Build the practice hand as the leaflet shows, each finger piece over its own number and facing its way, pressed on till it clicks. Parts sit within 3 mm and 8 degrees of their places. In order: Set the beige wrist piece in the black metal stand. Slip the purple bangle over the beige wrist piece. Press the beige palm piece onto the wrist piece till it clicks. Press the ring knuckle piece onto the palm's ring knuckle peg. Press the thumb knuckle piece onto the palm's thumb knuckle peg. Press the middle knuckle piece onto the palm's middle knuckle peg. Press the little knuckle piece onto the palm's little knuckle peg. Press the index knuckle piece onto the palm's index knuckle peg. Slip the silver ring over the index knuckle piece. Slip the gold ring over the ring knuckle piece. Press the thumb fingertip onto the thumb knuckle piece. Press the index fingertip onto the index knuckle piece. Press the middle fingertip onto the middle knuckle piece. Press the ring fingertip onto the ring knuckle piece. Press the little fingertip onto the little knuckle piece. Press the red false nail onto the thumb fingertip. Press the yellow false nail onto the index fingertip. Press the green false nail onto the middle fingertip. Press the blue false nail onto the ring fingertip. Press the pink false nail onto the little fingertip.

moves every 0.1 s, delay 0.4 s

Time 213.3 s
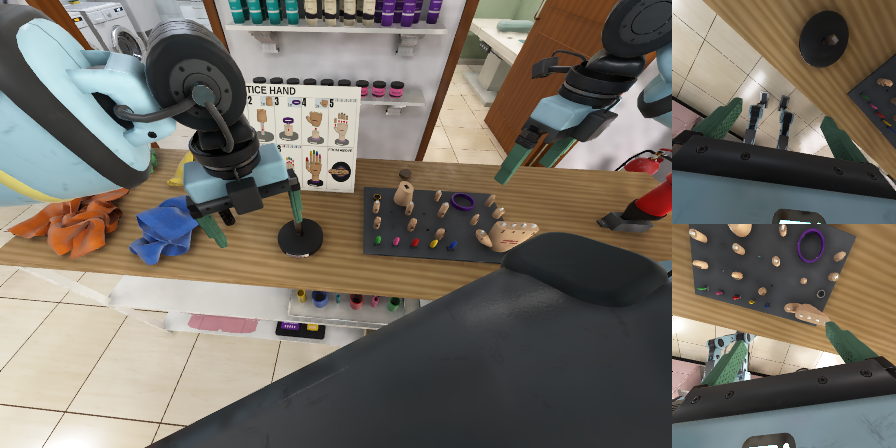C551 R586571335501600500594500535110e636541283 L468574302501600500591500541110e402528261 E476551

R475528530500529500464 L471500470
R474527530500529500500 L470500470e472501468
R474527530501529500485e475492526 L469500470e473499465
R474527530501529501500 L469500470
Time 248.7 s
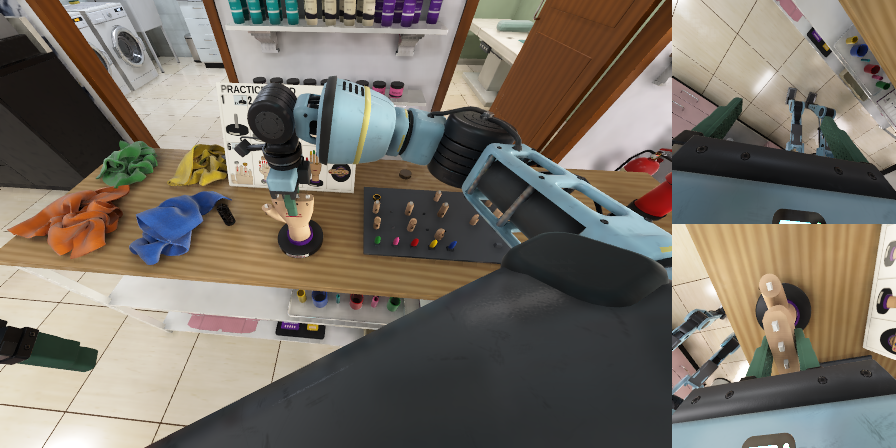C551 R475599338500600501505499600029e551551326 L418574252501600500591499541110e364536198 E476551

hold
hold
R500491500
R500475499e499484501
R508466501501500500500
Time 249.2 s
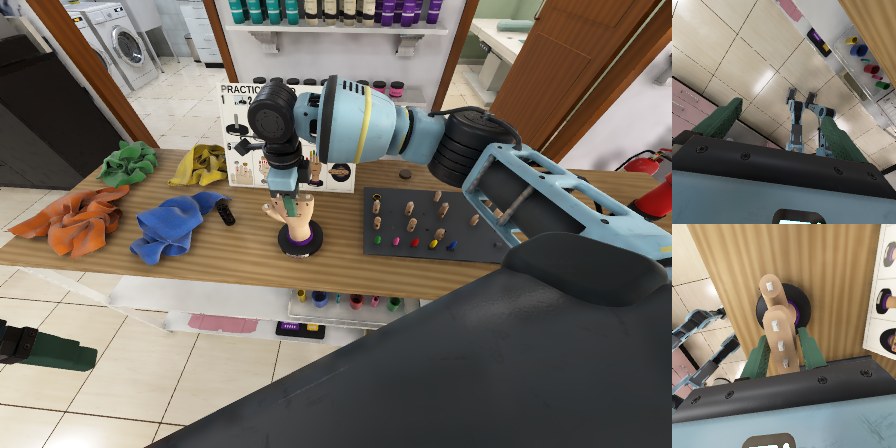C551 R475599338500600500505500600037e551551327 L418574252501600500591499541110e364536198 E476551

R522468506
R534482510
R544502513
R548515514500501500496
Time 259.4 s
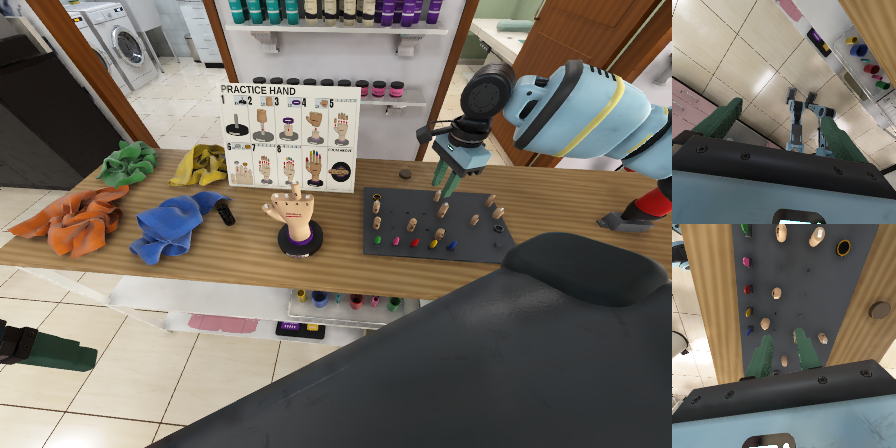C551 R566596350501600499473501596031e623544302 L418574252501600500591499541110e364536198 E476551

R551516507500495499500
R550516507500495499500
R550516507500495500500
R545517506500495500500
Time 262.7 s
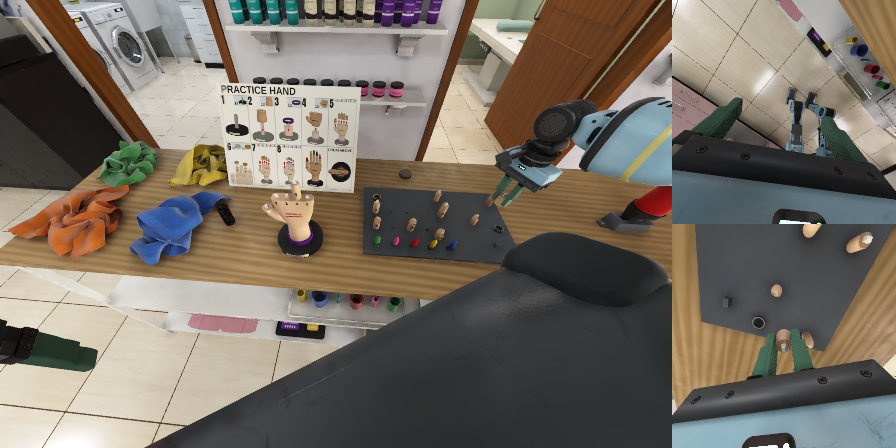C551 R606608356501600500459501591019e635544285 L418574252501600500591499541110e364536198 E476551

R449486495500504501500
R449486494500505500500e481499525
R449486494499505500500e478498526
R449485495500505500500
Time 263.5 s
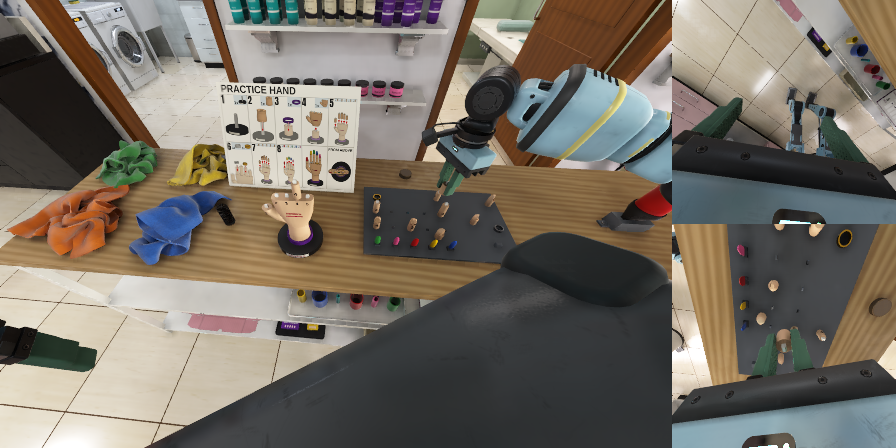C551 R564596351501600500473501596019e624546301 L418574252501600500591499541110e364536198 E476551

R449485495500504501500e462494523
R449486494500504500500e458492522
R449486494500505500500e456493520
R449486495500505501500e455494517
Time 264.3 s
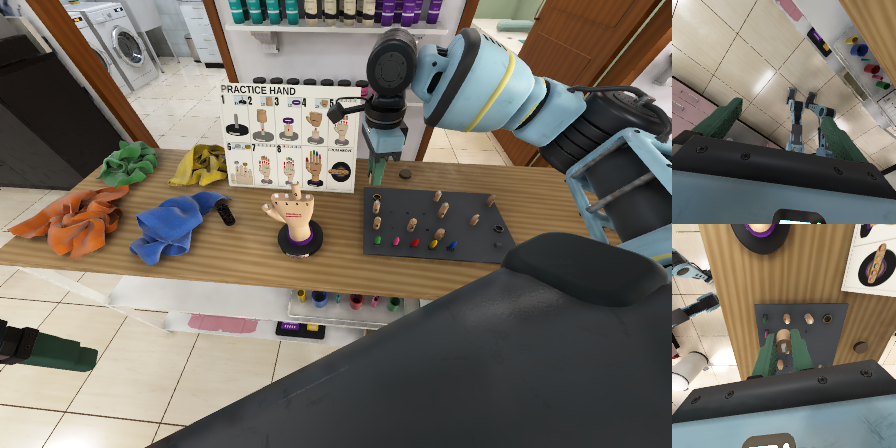C551 R515583346501600500488501599019e587543324 L418574252501600500591499541110e364535198 E476551

R449485495501505501500
R450486494501504500500
R449486494500504500500
R448487494500505500500
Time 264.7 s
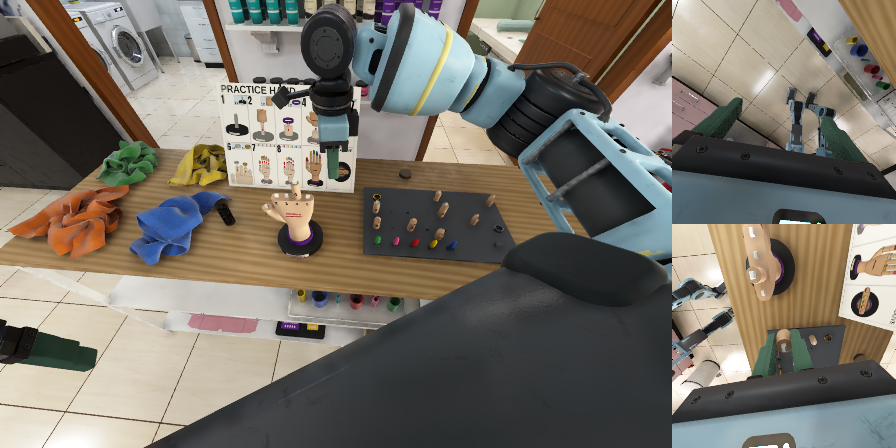C551 R492576343500600499495501600019e566536327 L418574252501600500591499541110e364536198 E476551

R451491495501505501500
R465506496501503501500e467497490
R481519498
R493516500500501501500
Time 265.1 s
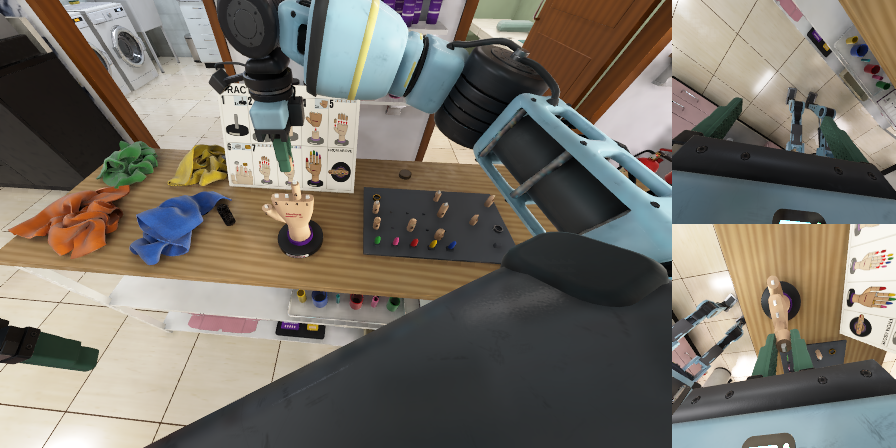C551 R469570341501600499502501600019e542532324 L418574252501600500591499541110e364536198 E476551

R498505501
R500500501500500500500
hold
R500503500
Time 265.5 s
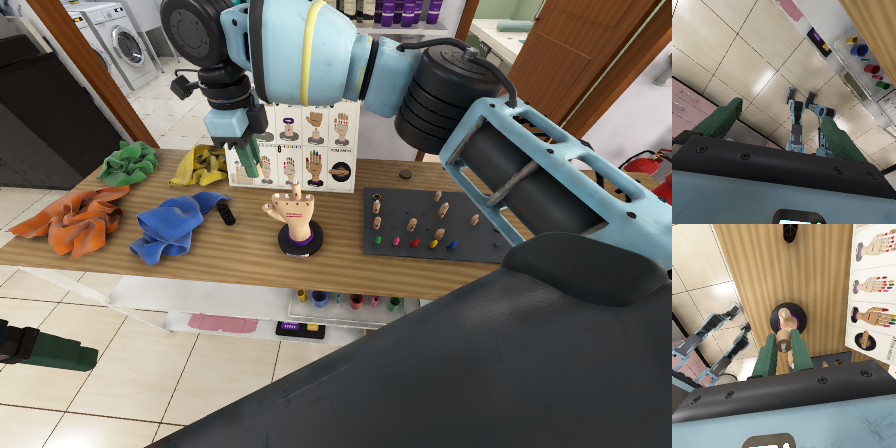C551 R459575339500600500505500600019e532532321 L418574252501600500591499541110e364536198 E476551

R500513500
R500524500500499500500
R500534500
R500538500
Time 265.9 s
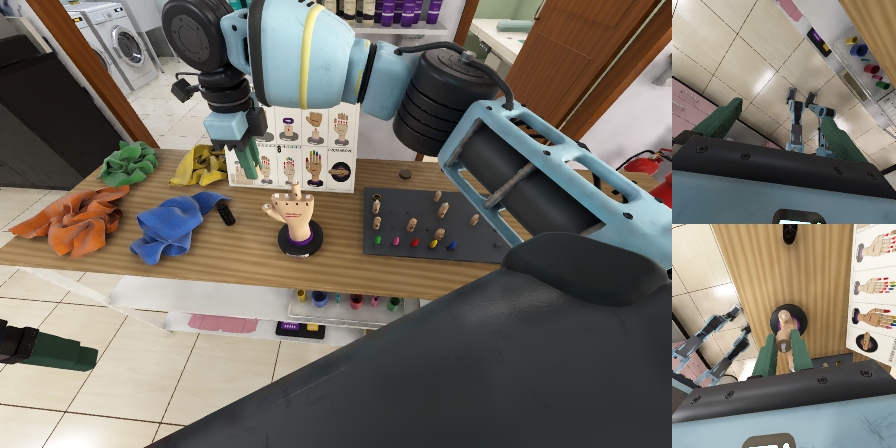C551 R459575340500600500505500600019e532533321 L418574252501600500591499541110e364536198 E476551

R500532500
R500523500
R500515500
R500510500
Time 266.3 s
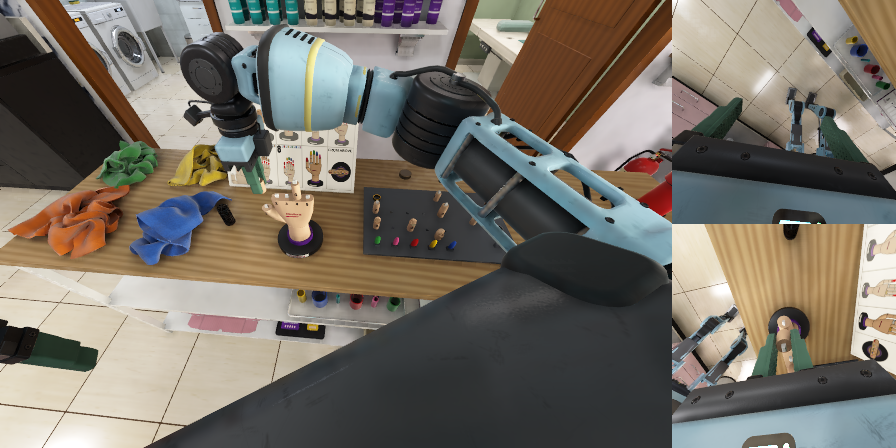C551 R459589339500600500504500600019e533540322 L418574252501600500591499541110e364536198 E476551

R500507500e501500500
R500507500
R500508500
R500511500
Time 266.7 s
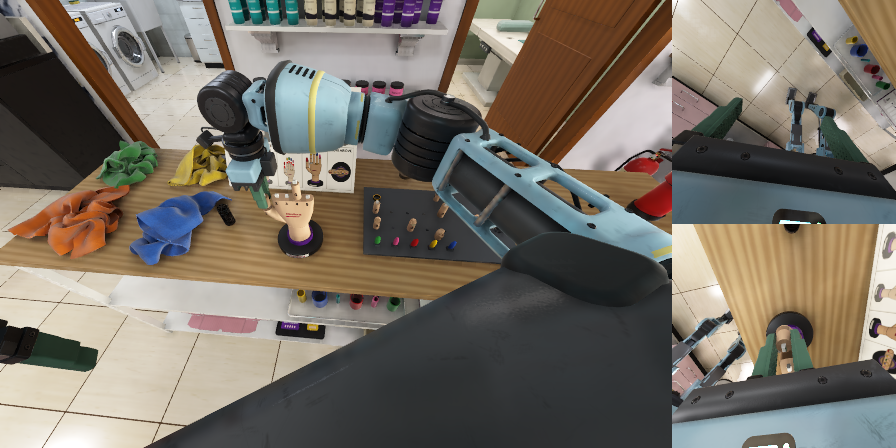C551 R459596339500600500504500600019e534545323 L418574252501600500591499541110e364536198 E476551

hold
hold
R501508500
R501505500
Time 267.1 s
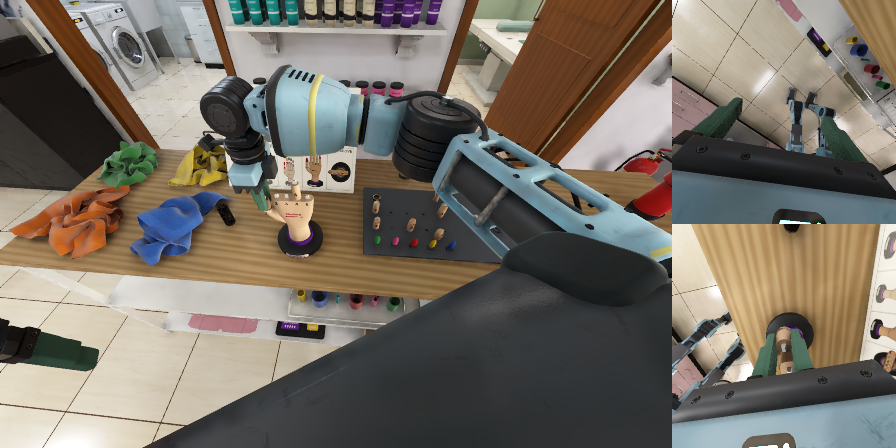C551 R458598340500600500504500600019e533545323 L418574252501600500591499541110e364536198 E476551

R500501500
R500499500
R500498500
hold
hold
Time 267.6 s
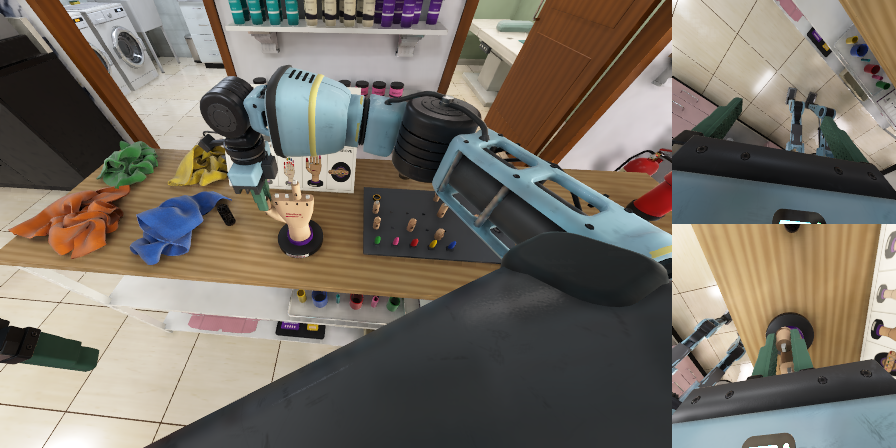C551 R459597339500600500504500600019e534545323 L418574252501600500591499541110e364536198 E476551

R500498500500500500510
R500498500500500500509
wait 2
R500491500
R500475500
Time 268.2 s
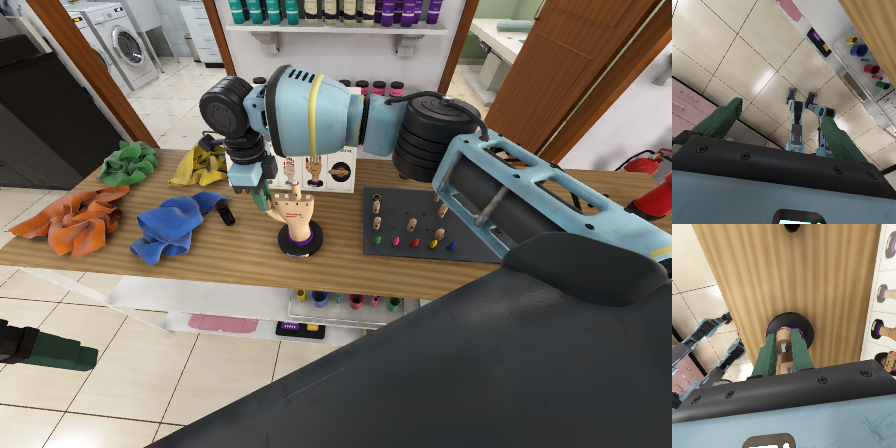C551 R459597339500600500504500600029e534544323 L418574252501600500591499541110e364536198 E476551

R500461500
R501453499
R507453501e501473499
R517460503e512476502
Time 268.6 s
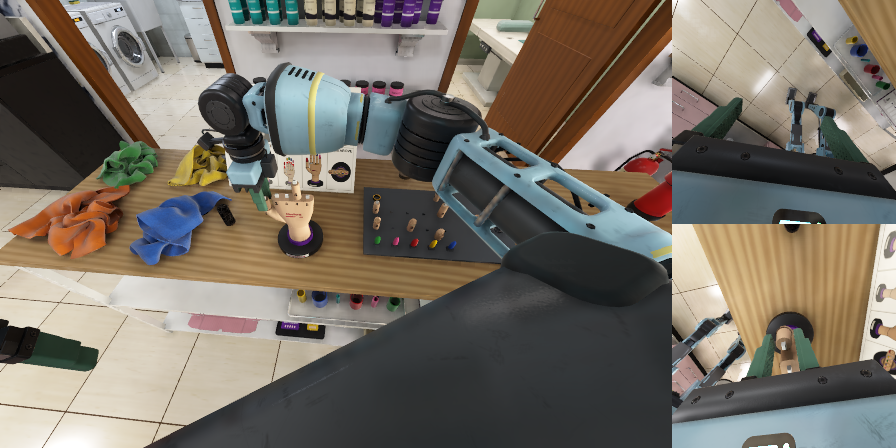C551 R459594339500600500504500600028e534542322 L418574252501600500591499541110e364536198 E476551

R530477505
R542499507
R548515508
R549518508
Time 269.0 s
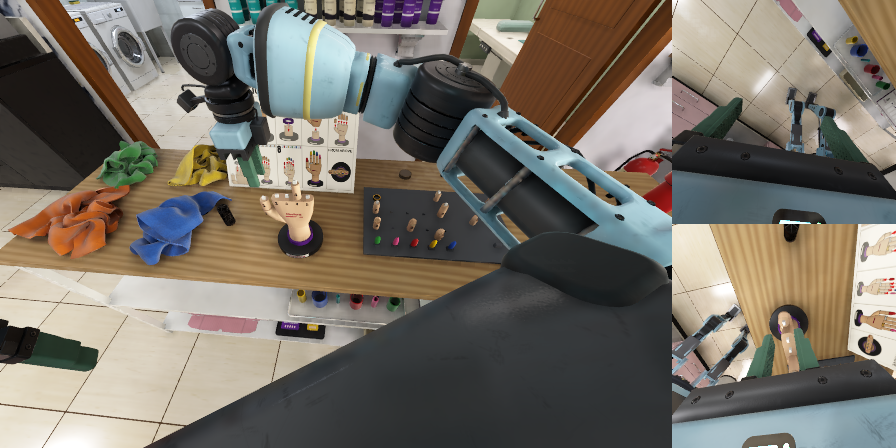C551 R461574340500600500505500600028e536531322 L418574252501600500591499541110e365536198 E476551

R548518507500501499500e549509504
R548518507
R548517508
R549518508
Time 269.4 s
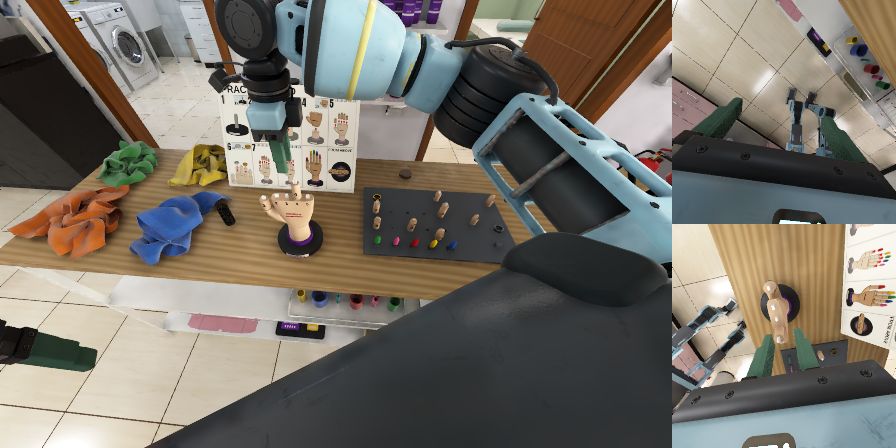C551 R479574343500600500504500600028e556535327 L418574252501600500591499541110e364536198 E476551

R549518508
R548518508499501500500
R547517508e542506487
R548517508e540504485
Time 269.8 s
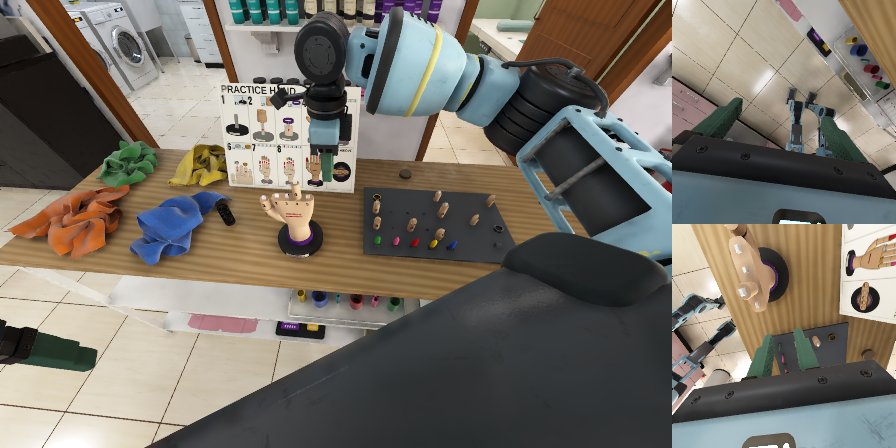C551 R501581346500600500505500600028e577540326 L418574252501600500591499541110e364536198 E476551

R548517508e538506483
R548517508e535506482
R548518508e534505480
R548518507
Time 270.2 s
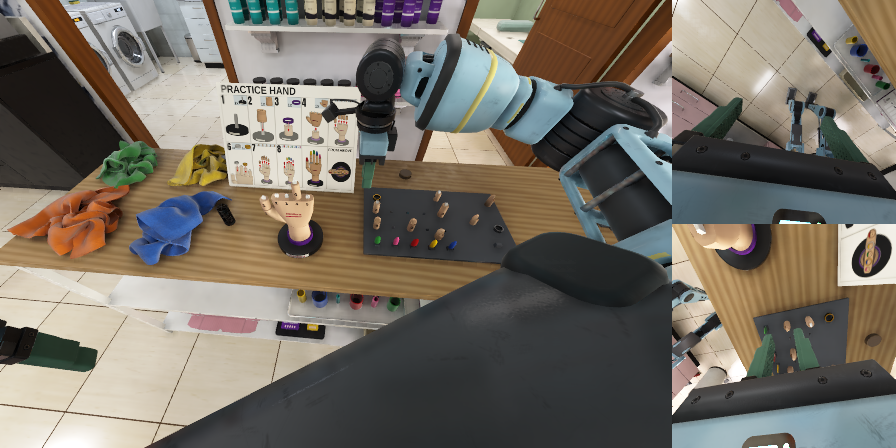C551 R520588349500600500506500600028e591542322 L418574252501600500591499541110e364536198 E476551

R548517508500501500500
R548517508
R548517508
R548518508
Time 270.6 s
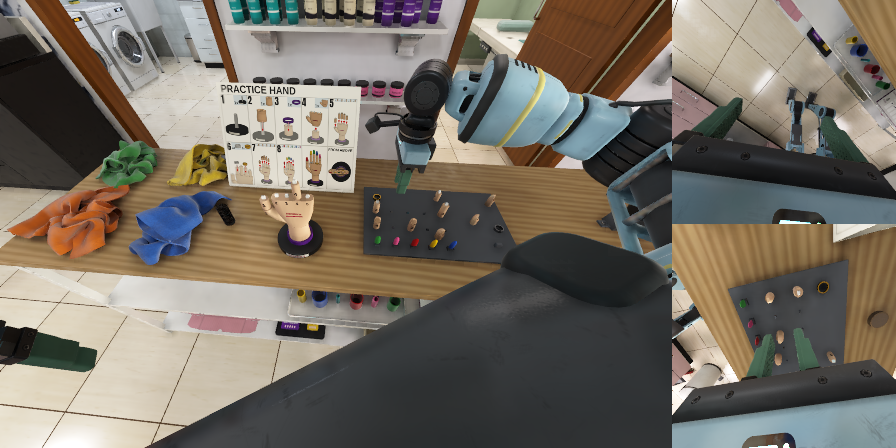C551 R541596353501600499506501600028e608545314 L418574252501600500591499541110e364535198 E476551

R542519507
R532520505
R520516503500501499500
hold
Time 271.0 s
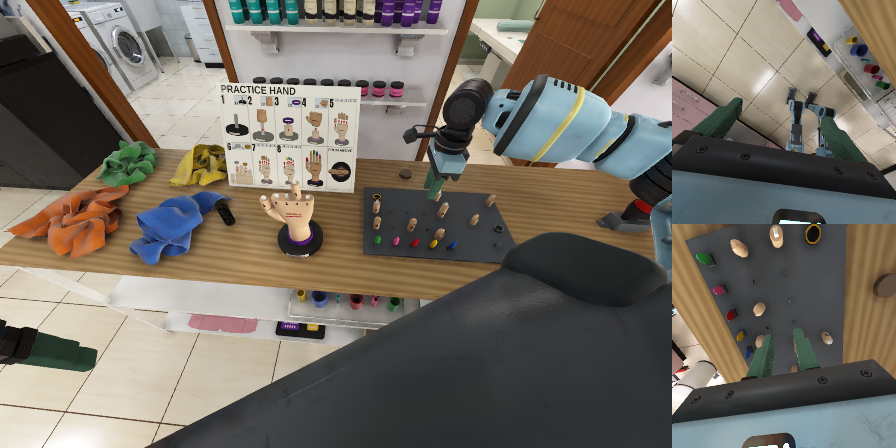C551 R566605357500600499507501600028e622547302 L418574252501600500591499541110e364536198 E476551

R501501501
hold
hold
R499513499
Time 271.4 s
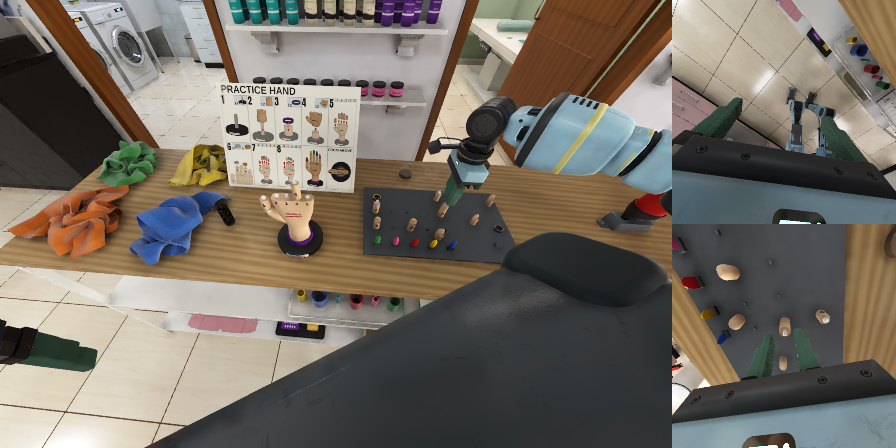C551 R578612358501600499507501600028e625548299 L418574252501600500591499541110e364536198 E476551

R499525499501499501500
R499523499
R500515500
R500507500
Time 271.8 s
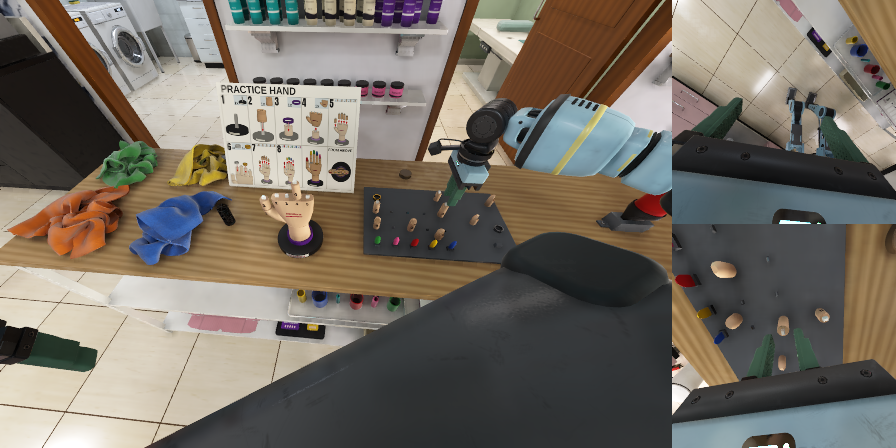C551 R578614358501600499507501600028e625548299 L418574252501600500591499541110e364536198 E476551

hold
hold
R500500500500500500472
hold
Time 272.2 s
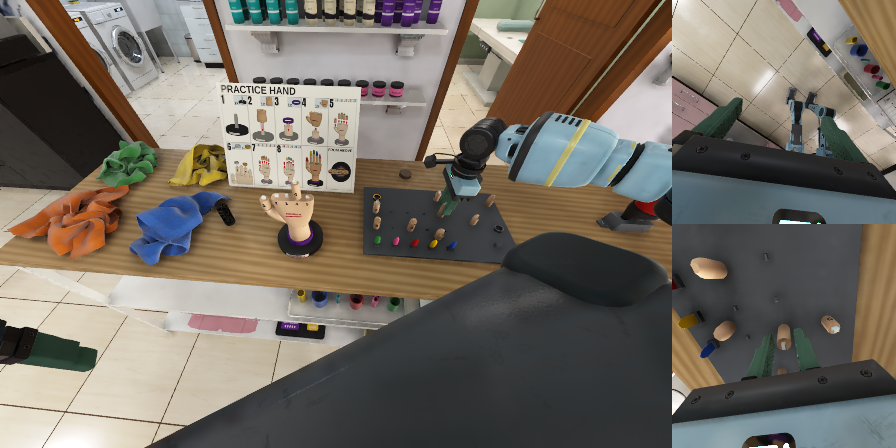C551 R578622358501600500506500600028e625550299 L418574252501600500591499541110e364536198 E476551

hold
hold
hold
hold
R500485500
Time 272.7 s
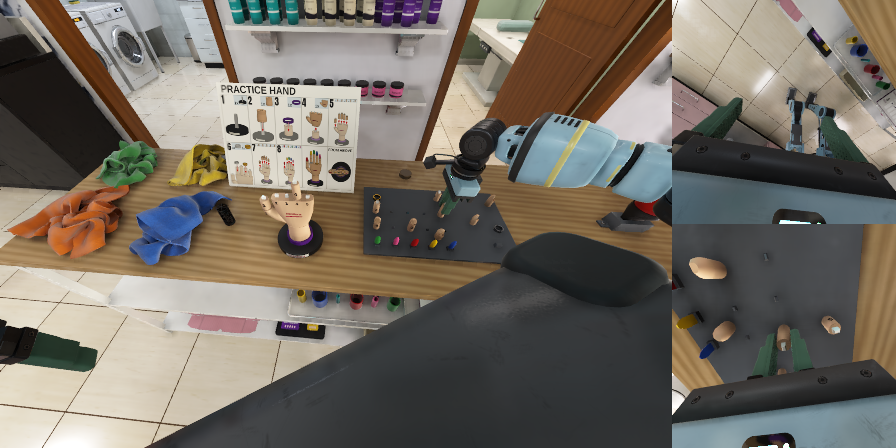C551 R578622358501600500506500600017e625550299 L418574252501600500591499541110e364536198 E476551

R497469499e502490499
R487461497
R476462495
R464470493
R456477493
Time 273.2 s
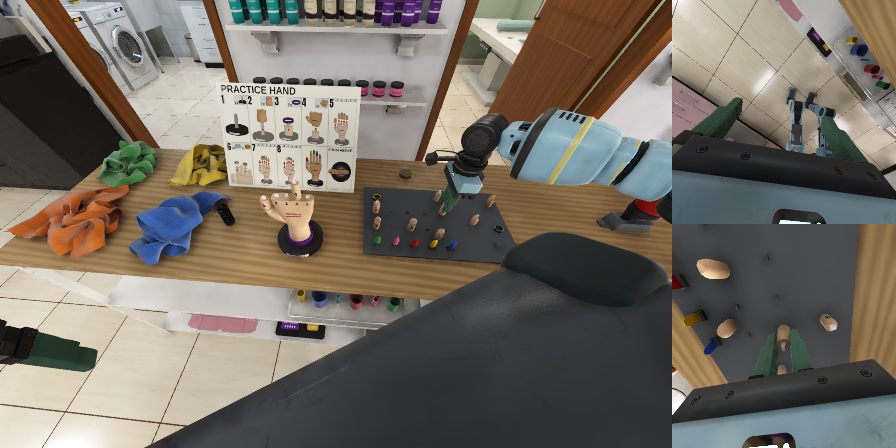C551 R577615358500600500507500600017e625548299 L418574252501600500591499541110e364535198 E476551

R453480492
R453481491e475495522
R454481491e474493521
R454481491500499500500
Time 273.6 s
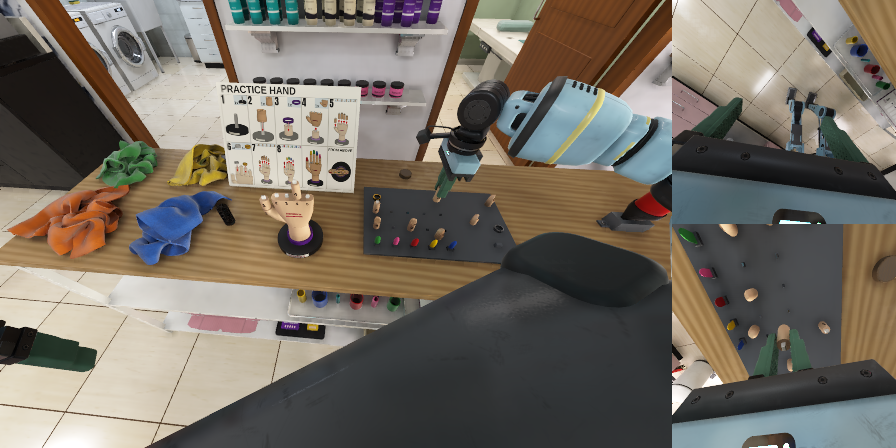C551 R562601355501600500507500600017e620546304 L418574252501600500591499541110e364535198 E476551

R453482491
R453482491
R453481492
R453481492
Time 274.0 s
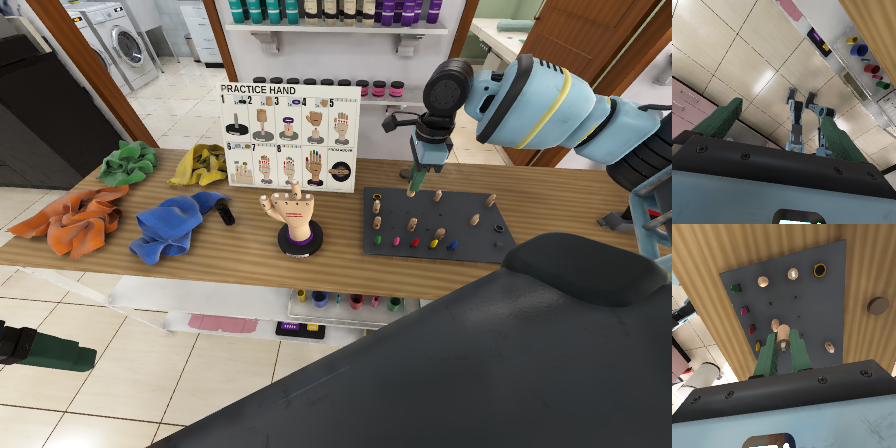C551 R544593352500600500507500600017e612544311 L418574252501600500591499541110e364535198 E476551

R453481491e459489515
R453481491e459486512
R454481491500499500500
R454481491
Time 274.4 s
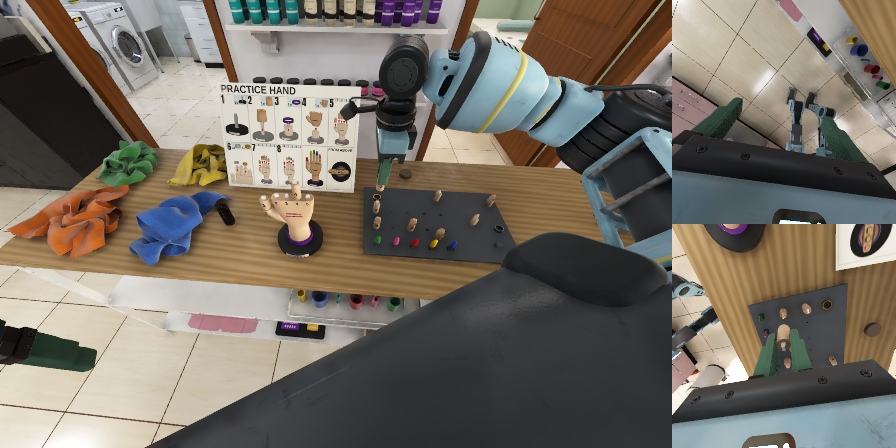C551 R521584348501600500506500600017e592541322 L418574252501600500591499541110e364535198 E476551

R453481492
R453481492
R453482491e455485498
R455484491
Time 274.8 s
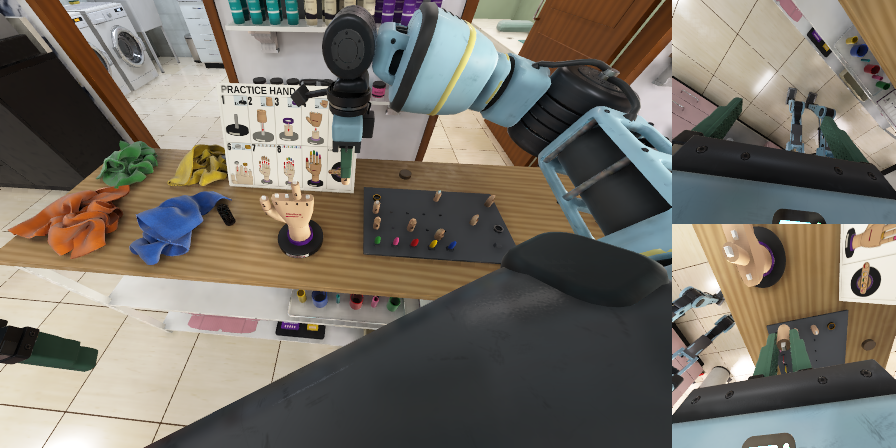C551 R500576344501600500505500600017e573536327 L418574252501600500591499541110e364536198 E476551

R465495493
R476507496
R489508498
R497503500
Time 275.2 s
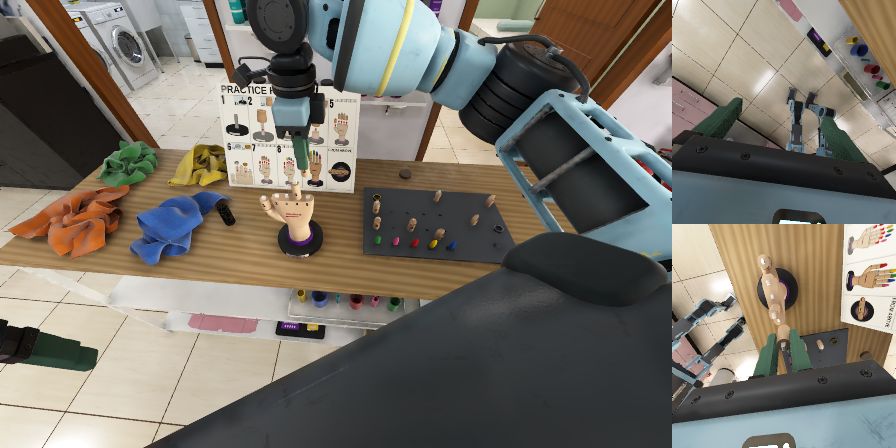C551 R479568340501600500505500600017e552531326 L418574252501600500591499541110e364536198 E476551

R500500500
hold
R500502500
R500512501500499500500
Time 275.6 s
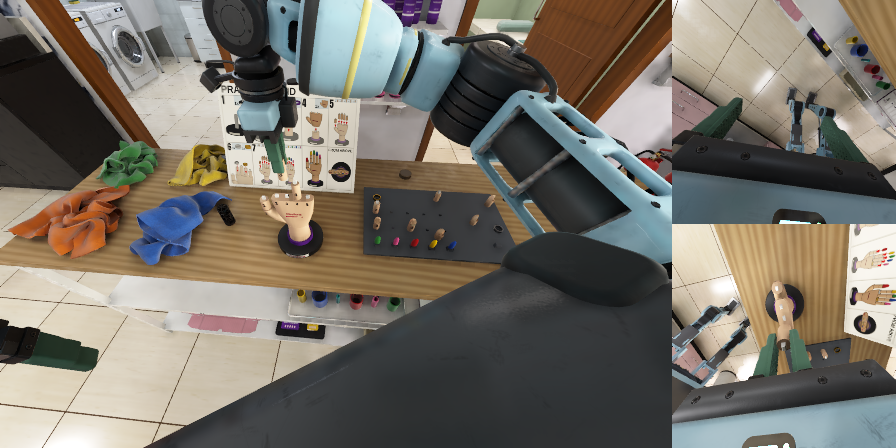C551 R472570339501600500505500600017e546532325 L418574252501600500591499541110e364536198 E476551

R500523500
R500526500
R500522500
R501515500
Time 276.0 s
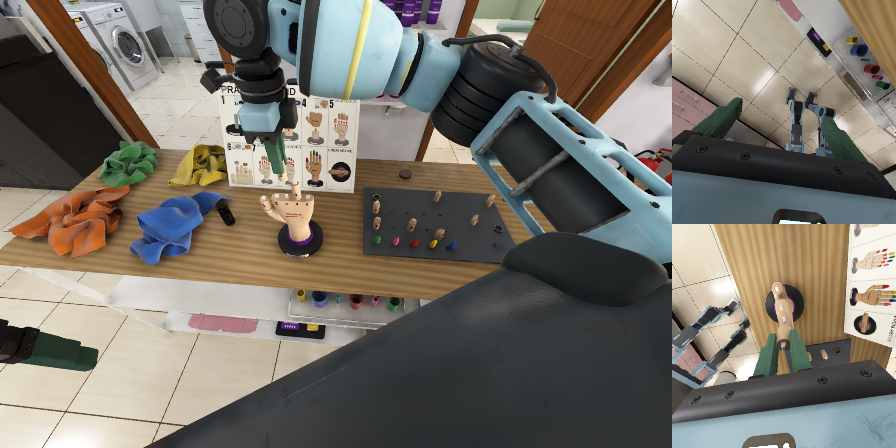C551 R472573339500600500505500600017e547533326 L418574252501600500591499541110e364536198 E476551

R500509500
R500508500
R500508500
R500508500
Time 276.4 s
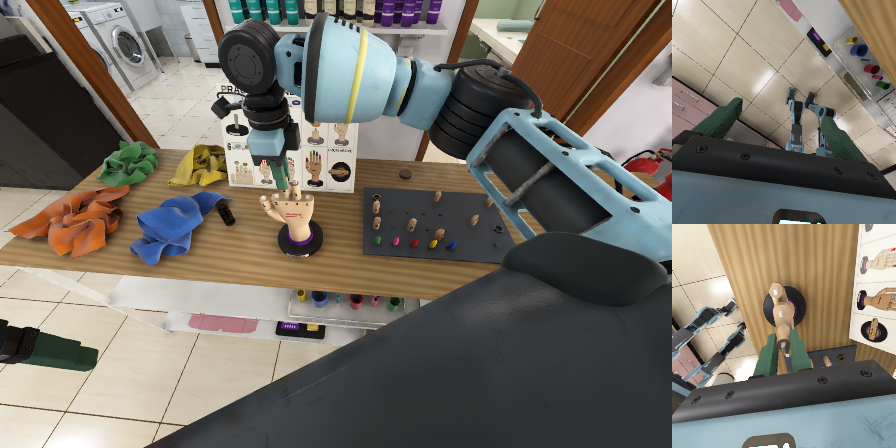C551 R473582339500600500504500600017e548538326 L418574252501600500591499541110e364536198 E476551

R500511500e503502500
R500511500
hold
R500508500
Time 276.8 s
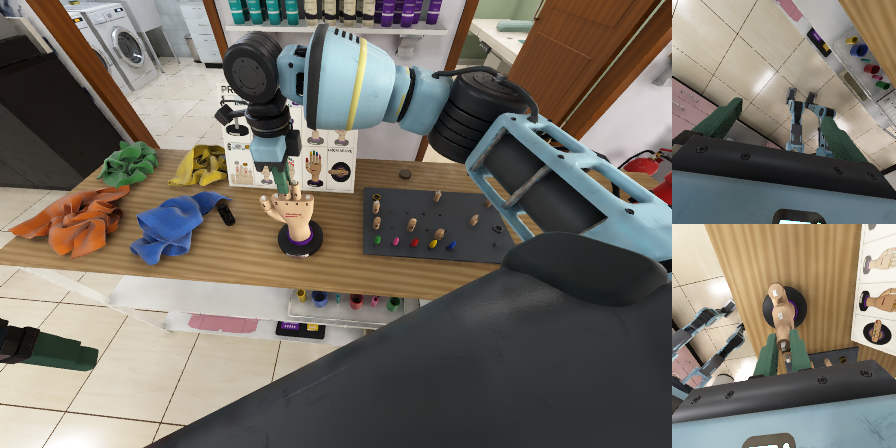C551 R472584339500600500504500600017e548539327 L418574252501600500591499541110e364536198 E476551

R500505500
R500501500
R500499500
R500498500
hold
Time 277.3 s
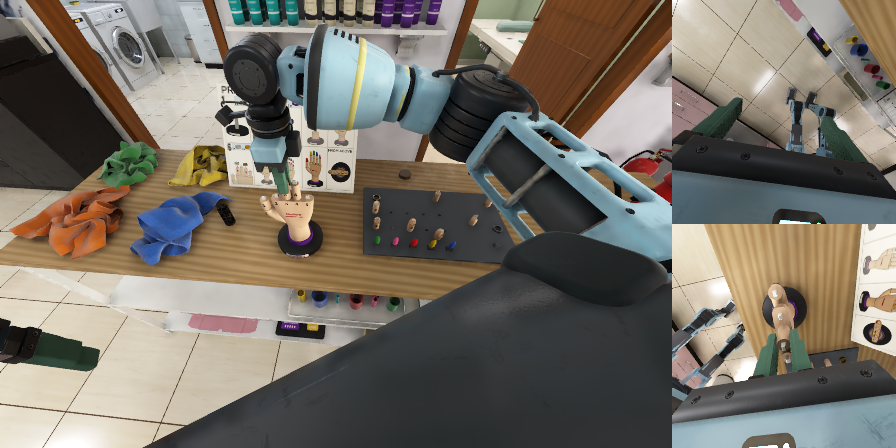C551 R472584339500600500504500600017e548539327 L418575252501600500591499541110e364536198 E476551

hold
R500498500500500500510
R500498500500500500509
hold
hold
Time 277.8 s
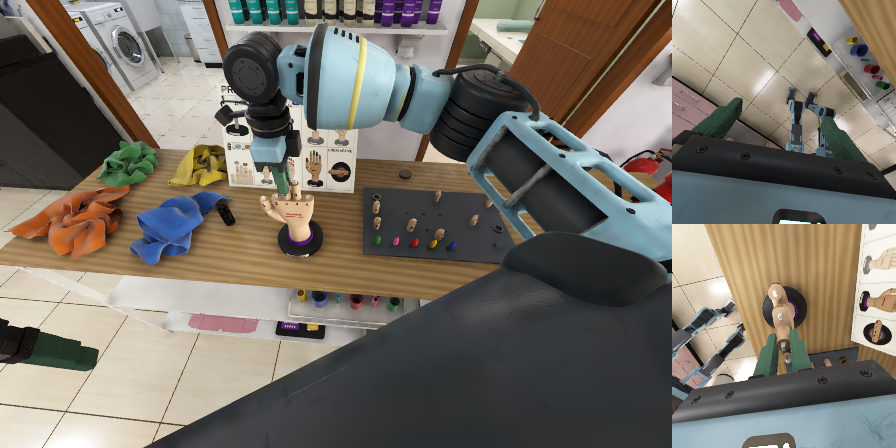C551 R472584339500600500504500600017e548539326 L418574252501600500591499541110e364536198 E476551

R501492500
R502477500
R513474504500504500500
R530484510500513500500
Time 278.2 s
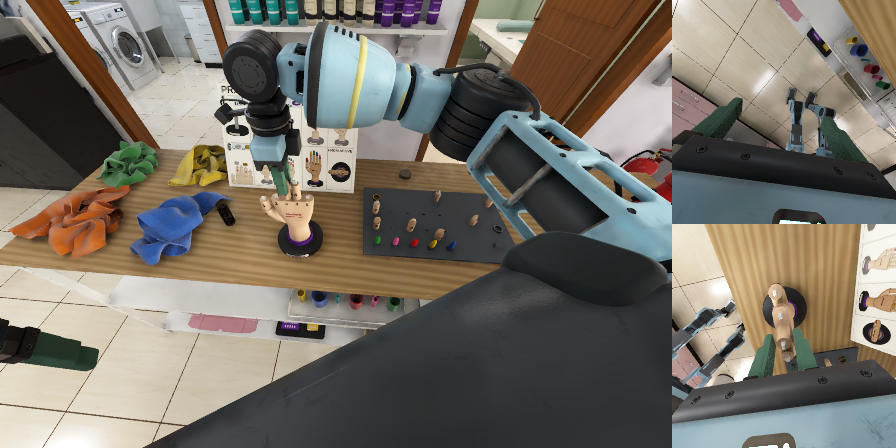C551 R472583339500600500504500600026e548538326 L418574252501600500591499541110e364536198 E476551

R542499515500519500500e538500504
R546510516500520500500e545504502
R547516515500520500500
R546517516500520500500
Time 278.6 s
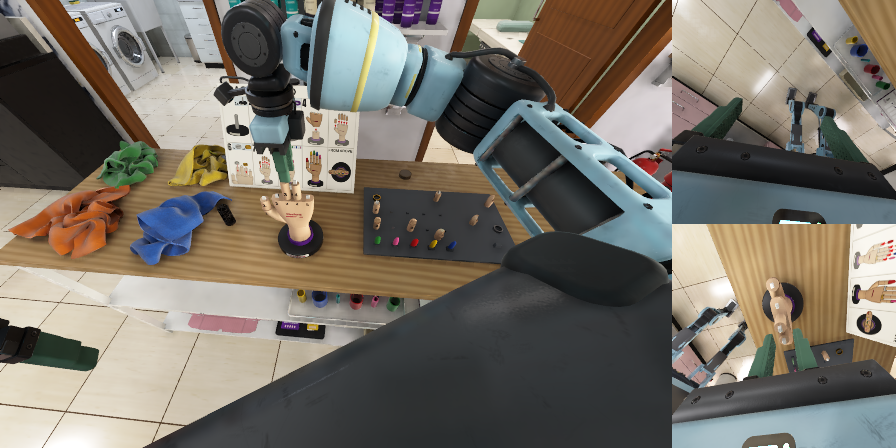C551 R477575340500600500510500600026e550535326 L418574252501600500591499541110e365536198 E476551

R546518516499520500500
R547517516499519500500
R547517516500519500500
R546517516500520499500e536505489
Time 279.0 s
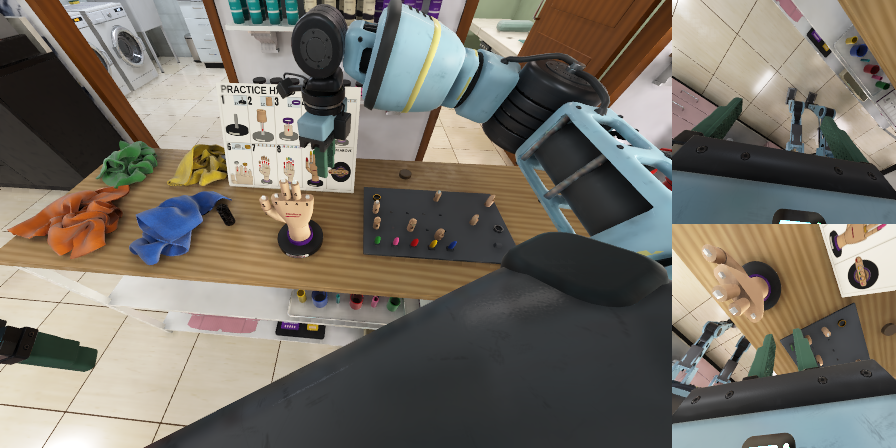C551 R497579347500600501540499592026e568536327 L418574252501600500591499541110e364536198 E476551

R546517515500520499500e534504488
R546516516500520500500e532506487
R547517516500520500500e530507486
R546516516500519500500e527505486
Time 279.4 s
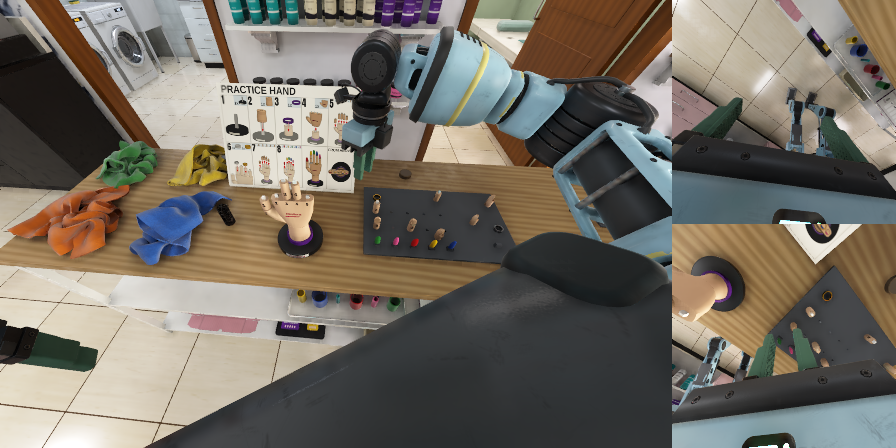C551 R520588355500600500568500573026e590542323 L418574252501600500591499541110e364536198 E476551

R546518515500519500500e523505487
R546517516500520500500e522506486
R547516516500520500500e520504487
R546517516500520500500e517503488
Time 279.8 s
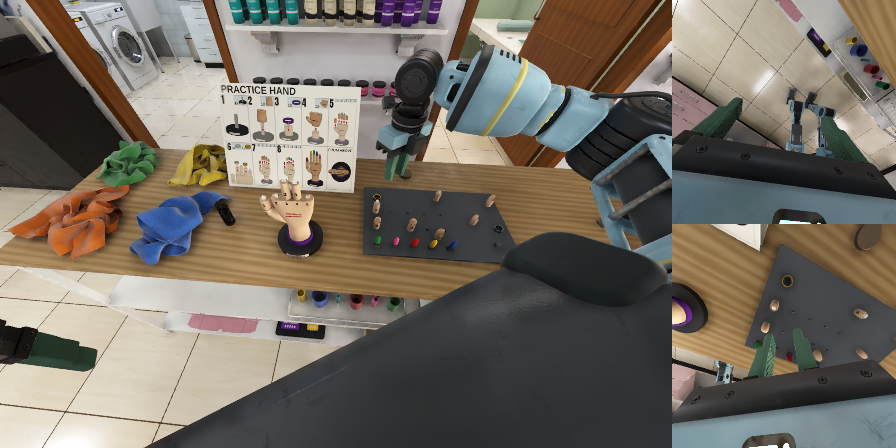C551 R541595362501600500587499549026e603544317 L418574252501600500591499541110e364536198 E476551

R546517516500520500500
R546518516500520500500
R538522512500516499500
R523525508500510499500
